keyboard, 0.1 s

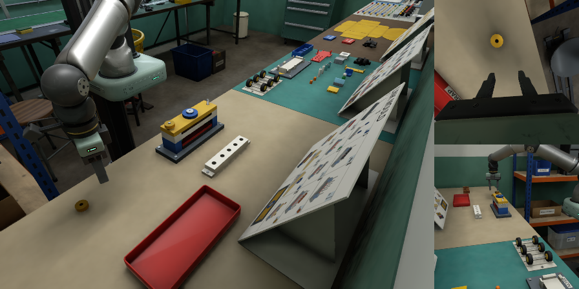R -282 436 443, 0 100 1, -55 -1 84, 47. Camera 516, 0 63 78, 100 0 0

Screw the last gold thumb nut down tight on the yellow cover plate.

> a12 f6 s14 q6
